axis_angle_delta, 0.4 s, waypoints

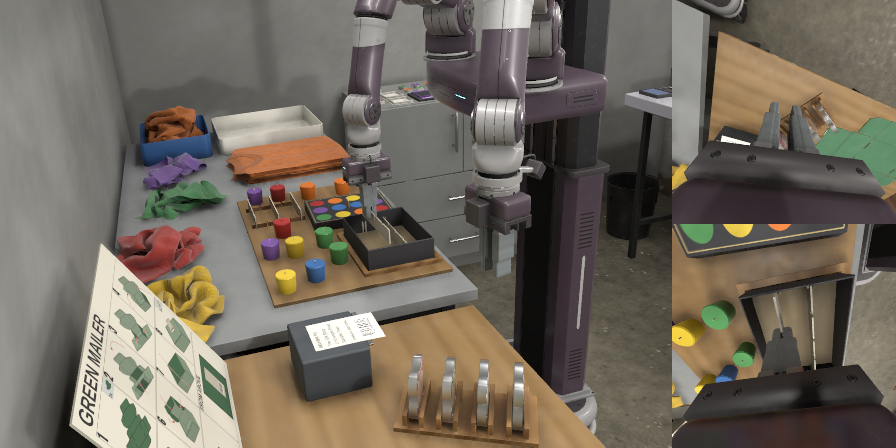R 377 92 87, 0 4 -100, -100 -1 0, 2. L 315 543 159, 0 1 -100, -20 98 1, 16. Base. Camera 746 1337 634, -21 -89 -40, -96 26 -8

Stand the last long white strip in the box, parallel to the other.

right position: 0.0 0.1 -1.2; rotation: -1.00 -0.06 0.01 2.6; gripper: 0.0
left position: 0.0 0.0 0.0
base: 0.0 0.0 0.0
